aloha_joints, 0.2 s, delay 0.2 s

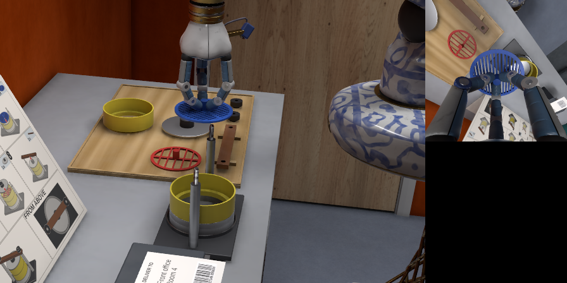R joints -26 31 15 88 -9 62 -62, 465 294 990, 0 -1 -100, -26 97 -1, 8, tips 0 -11 146, 12 7 146, -10 6 146. Torso joints 535. Base. Camera 309 1409 1459, 11 -89 -44, -99 -14 5
[-0.448, 0.546, 0.258, 1.545, -0.159, 1.082, -1.087, 0.06, 0.000, -0.011, 0.146, 0.012, 0.007, 0.146, -0.010, 0.006, 0.146, 0.535, 0.000, 0.000, 0.000]

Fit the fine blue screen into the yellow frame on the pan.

[-0.626, 0.672, 0.241, 1.325, -0.159, 1.165, -0.797, 0.00, 0.000, 0.001, 0.140, -0.004, -0.003, 0.137, 0.004, -0.002, 0.137, 0.535, 0.000, 0.000, 0.001]
